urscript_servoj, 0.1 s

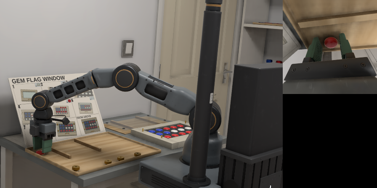R joints -37 62 55 0 64 119, 543 370 27, 0 0 -100, -99 -14 0, 43. Torso joints 471. Base. Camera -876 1196 561, 72 -67 -18, -67 -74 7
servoj([-0.6535, 1.0752, 0.9572, -0.0004, 1.1134, 2.0823])
rq_move(138)
set_torso([0.471])
set_base([0.000, 0.000, 0.0000])

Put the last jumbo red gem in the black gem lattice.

servoj([-0.6536, 1.0864, 0.9584, -0.0004, 1.0996, 2.0822])
set_base([0.000, 0.000, -0.0002])
